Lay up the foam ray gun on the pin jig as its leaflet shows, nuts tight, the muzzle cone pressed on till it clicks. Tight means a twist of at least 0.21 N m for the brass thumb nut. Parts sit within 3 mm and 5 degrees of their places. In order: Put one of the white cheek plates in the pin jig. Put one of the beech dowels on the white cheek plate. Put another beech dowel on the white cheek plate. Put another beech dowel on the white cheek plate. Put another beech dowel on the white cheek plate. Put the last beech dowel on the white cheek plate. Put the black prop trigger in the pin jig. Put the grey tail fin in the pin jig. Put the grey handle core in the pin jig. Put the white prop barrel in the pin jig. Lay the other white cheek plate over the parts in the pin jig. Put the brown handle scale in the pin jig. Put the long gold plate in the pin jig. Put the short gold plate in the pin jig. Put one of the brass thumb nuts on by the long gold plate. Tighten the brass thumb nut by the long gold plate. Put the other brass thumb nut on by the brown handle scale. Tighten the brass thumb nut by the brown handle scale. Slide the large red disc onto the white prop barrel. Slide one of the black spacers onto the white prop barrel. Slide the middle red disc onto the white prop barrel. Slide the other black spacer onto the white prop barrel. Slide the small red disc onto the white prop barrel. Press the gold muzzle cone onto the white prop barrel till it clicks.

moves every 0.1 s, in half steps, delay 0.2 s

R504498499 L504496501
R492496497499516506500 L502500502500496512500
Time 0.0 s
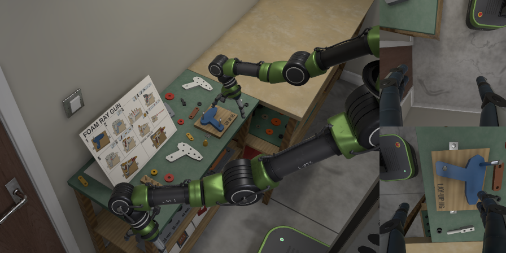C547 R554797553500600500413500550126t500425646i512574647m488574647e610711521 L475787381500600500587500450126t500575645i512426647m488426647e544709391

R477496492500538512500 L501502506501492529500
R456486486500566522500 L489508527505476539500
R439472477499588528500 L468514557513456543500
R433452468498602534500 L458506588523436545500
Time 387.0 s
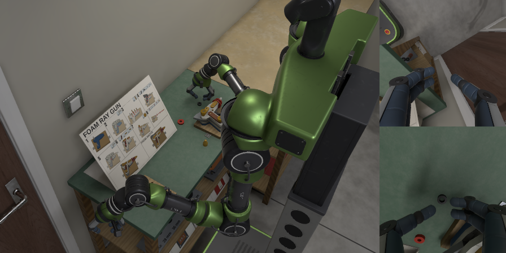C547 R522813585500600498600500495022t500481628i512520630m488520630e587772515 L438787396474597503411477461030t500524646i512476646m488477646e546775401

R500500500
hold
hold
R500514500
R500528502
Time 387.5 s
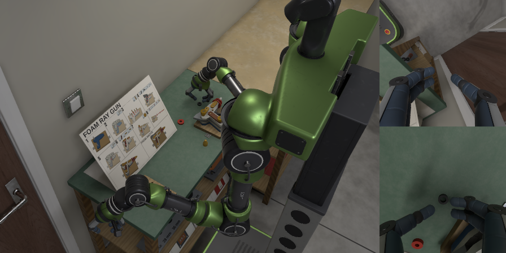C547 R521814585500600500600500495025t500478629i512521631m488520631e587772514 L438787396474597503411478461030t500524646i512476646m488477646e546775401

R500534502
R500530500
hold
R502508498
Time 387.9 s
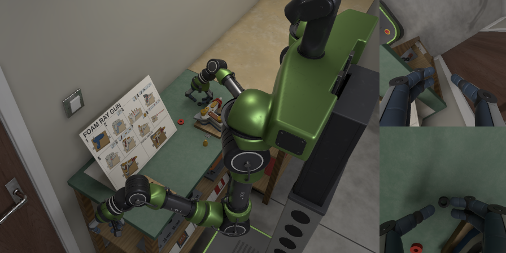C547 R521818585500600500600500495025t500478629i512521631m488521631e587772514 L438787396474597503411478461030t500524646i512476646m488477646e546775401

hold
hold
hold
hold
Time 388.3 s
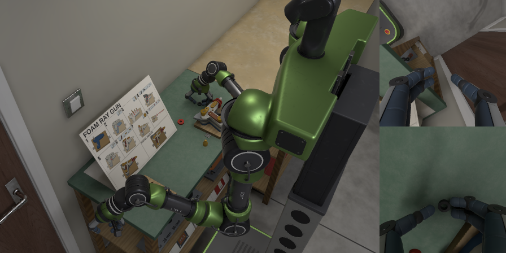C547 R521820585500600500600500495025t500478629i512521631m488521631e588773514 L438787396474597503411478461030t500524646i512476646m488477646e546775401

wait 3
Rt500505500i500495500m500495500
hold
Rt500505500i500495500m500495500
Rt500505500i500495500m500495500
Rt500505500i500495500m500495500
Rt500505500i500495500m500495500
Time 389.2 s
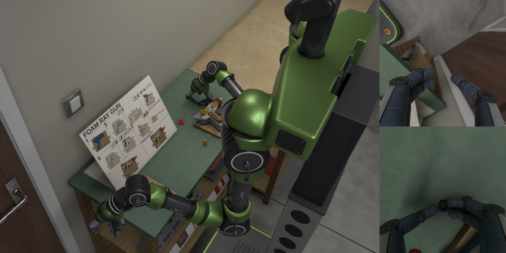C547 R521820585500600500600500495014t500484629i512515631m488515631e588773513 L438787396474597503411478461030t500524646i512476646m488477646e546775401

R502498500t500501500i500499500m500499500
Rt500502498i500498498m500498498
R502496500
R500488500t500503499i500497499m500497499
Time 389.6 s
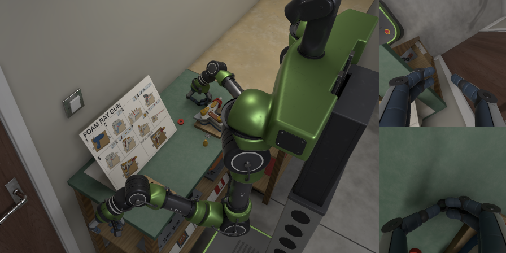C547 R521820585500600500600500495008t500487629i512513631m488512631e588772514 L438787396474597503411478461030t500524646i512476646m488477646e546775401

R500478498
R500468498
R502468498i500498499m500498499
hold
